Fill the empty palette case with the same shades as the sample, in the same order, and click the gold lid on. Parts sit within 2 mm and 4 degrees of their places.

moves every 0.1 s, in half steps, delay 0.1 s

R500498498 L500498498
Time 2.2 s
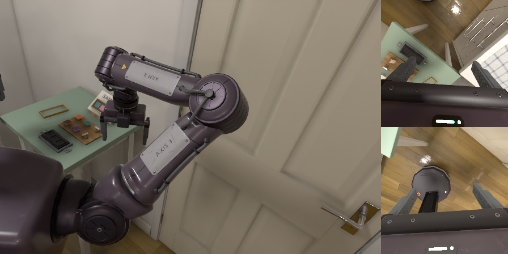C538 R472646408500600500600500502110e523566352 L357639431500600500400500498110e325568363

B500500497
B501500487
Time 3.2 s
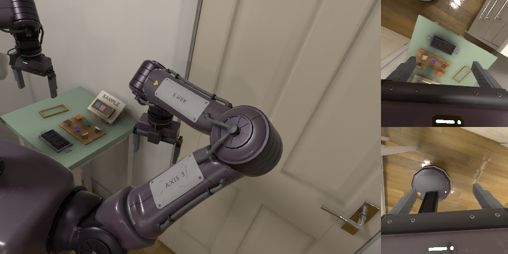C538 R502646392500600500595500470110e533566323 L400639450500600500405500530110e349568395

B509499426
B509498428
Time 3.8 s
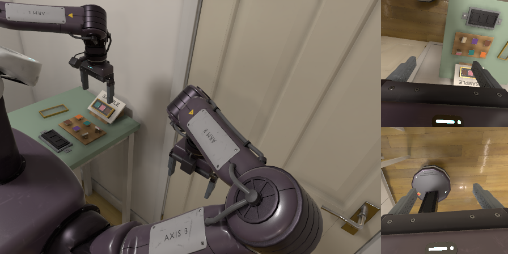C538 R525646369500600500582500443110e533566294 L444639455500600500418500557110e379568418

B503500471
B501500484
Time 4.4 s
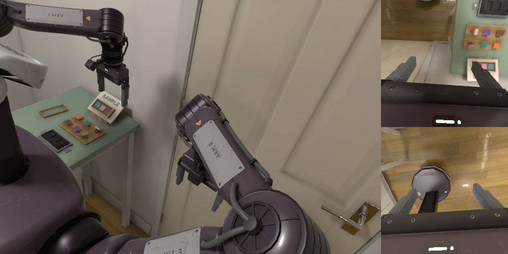C538 R527646364500600500579500438110e532566288 L452639454500600500421500561110e385568421

hold
hold
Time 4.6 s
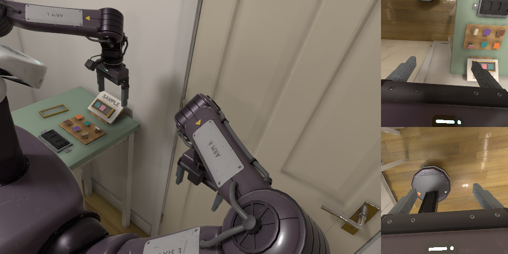C538 R528646364500600500579500438110e532566288 L452639455500600500421500561110e385568421

hold
L486506503500508500460e498496496
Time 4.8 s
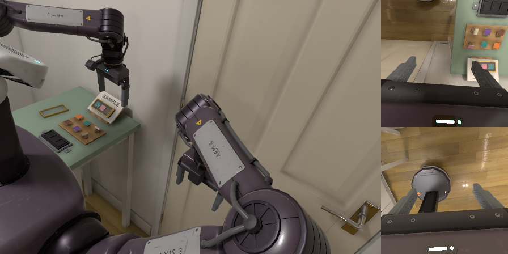C538 R528646364500600500579500438110e532566288 L453639454500600500421500561110e385568421

L473516511500518500460e489492491
L452532521500532500460e474492487
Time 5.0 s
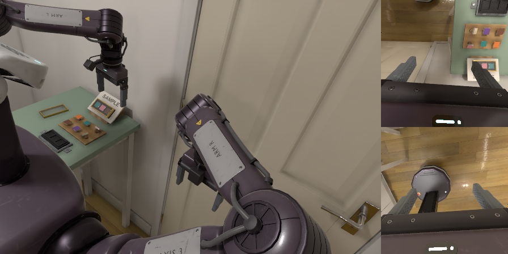C538 R528646364500600500579500438110e532566288 L450641456500600500425500567110e383567420

L433546531500546500500e461502492
L423552534500552500500
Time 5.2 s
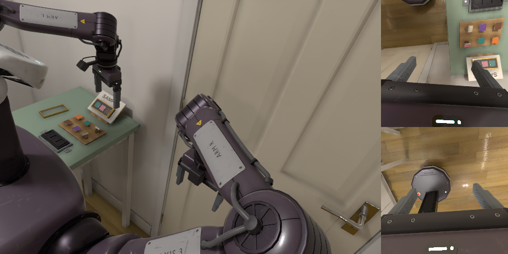C538 R528646364500600500579500438110e532566288 L443646459500600500438500578099e379567419

L423554534500552500460
L425556534500552500460
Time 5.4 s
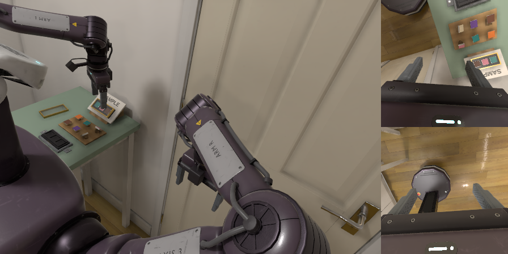C538 R527646364500600500579500438110e532566288 L434652463500600499455500589071e374569420

L427556534502552500468e461530512
L427556534502552500500
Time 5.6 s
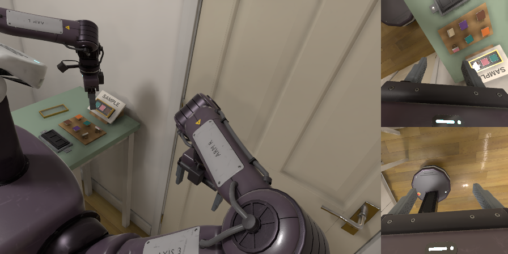C538 R527646364500600500579500438110e532566288 L426659468500600500474500597053e369572421

L427558534500552500500
L431558533500554500500
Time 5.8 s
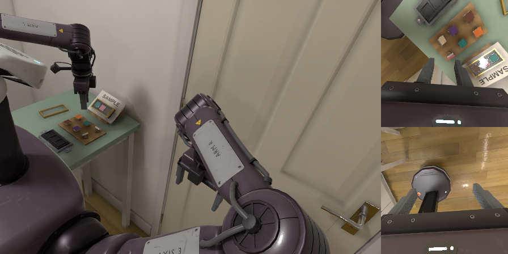C538 R527646364500600500579500438110e532566288 L418665472500600499494501600039e365575421

L433560531502554500500
L433564529502552500500
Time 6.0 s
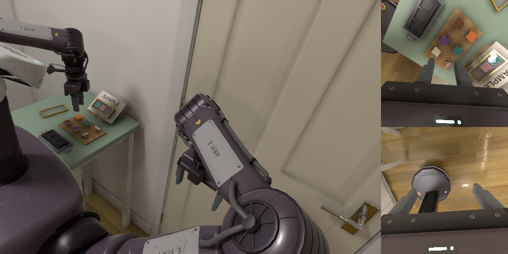C538 R527646364500600500579500438110e532566288 L411672476500600499515501599039e363578422

L437566529502552500500
L446566524502548502500
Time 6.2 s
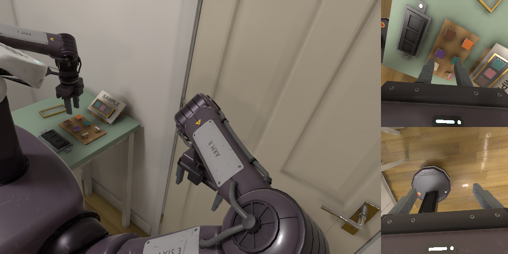C538 R527646364500600500579500438110e532566288 L404680479501600499534500594039e361580423

L458562519502544502500
L475546511500532500500
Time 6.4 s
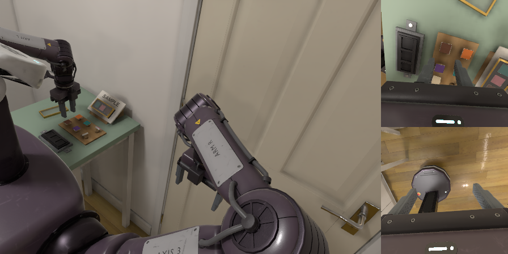C538 R527646364500600500579500438110e532566288 L399687482500600500549500587039e361582425

L490528501500518500500
L496512498502508500500
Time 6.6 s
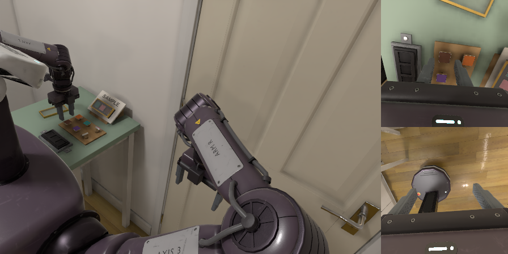C538 R527646364500600500579500438110e532566288 L397691482500600499556501583039e362584426

hold
hold
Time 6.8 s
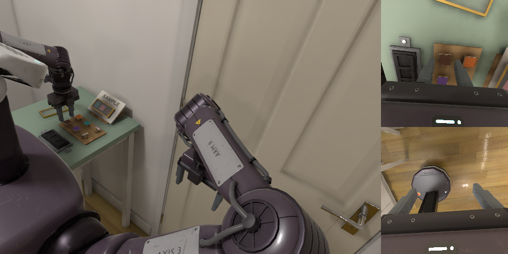C538 R527646364500600500579500438110e532566288 L397692482500600500557500582039e361584426

hold
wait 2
L502496496
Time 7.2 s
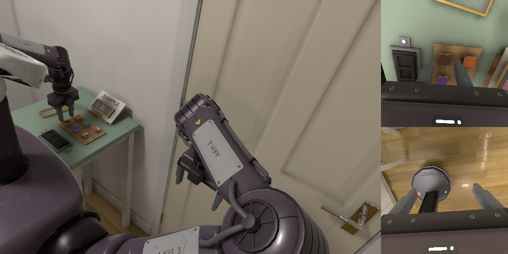C538 R527646364500600500579500438110e532566288 L397692482500600500557500582039e361584426

L501496494
hold
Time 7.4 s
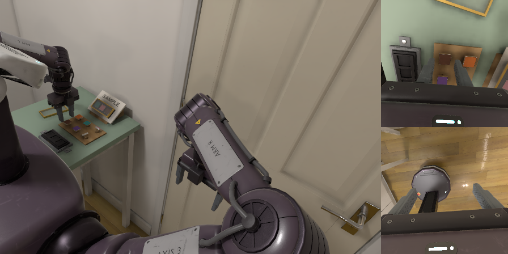C538 R527646364500600500579500438110e532566288 L397691482500600500557500582039e361584426

hold
hold
L502512498500502500500
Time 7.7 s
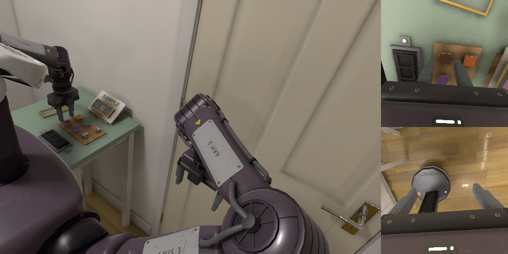C538 R527646364500600500579500438110e532566288 L397691482500600500557500582039e361584426

L502526500500504500500
L500524500
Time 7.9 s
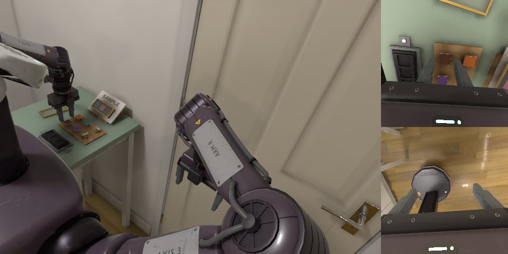C538 R527646364500600500579500438110e532566288 L398694482500600500558500582039e362585427

L500512498
L500504496
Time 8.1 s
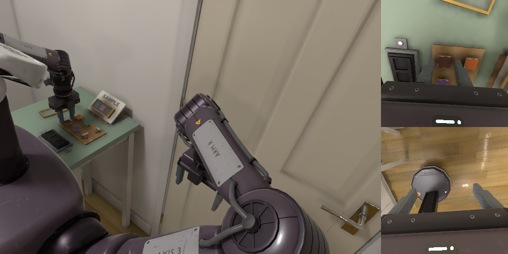C538 R527646364500600500579500438110e532566288 L398696482500600500558500581039e362586427

hold
hold
